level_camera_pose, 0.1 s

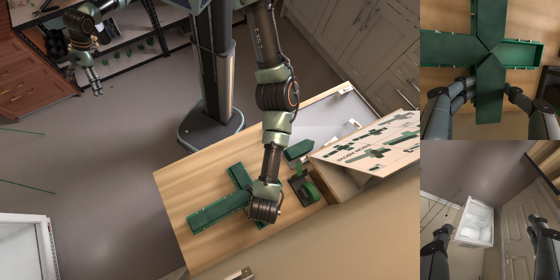R -565 697 527, -34 80 -50, 88 8 -46, 126, tips 0 -75 146, 12 74 147, -12 74 147. L 124 868 69, 10 99 12, 88 -15 46, 42, tips 0 30 145, 12 -29 146, -12 -29 146. Base. Camera 943, -7 93 36, 100 7 0
R359674382466580450588508454126t500500500i500500500m500500500 L531717267510599512588485546042t500500500i500500500m500500500 B500500500

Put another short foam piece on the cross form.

L531720267510599512588485546027t500476492i500521493m500521494
